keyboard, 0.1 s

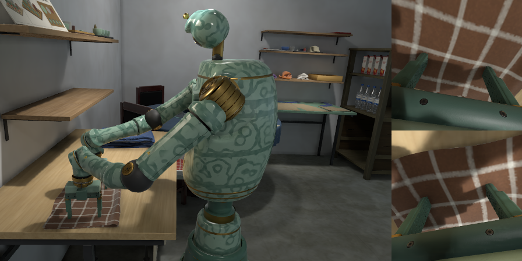R -408 583 1170, -1 100 -1, 98 1 17, 90. L -368 583 949, -1 100 0, 98 1 19, 90. Base. Camera 1397, 1 26 97, 100 -5 0

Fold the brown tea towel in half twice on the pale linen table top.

R> a2 k1 q2 x1 L> d6 w3 q2
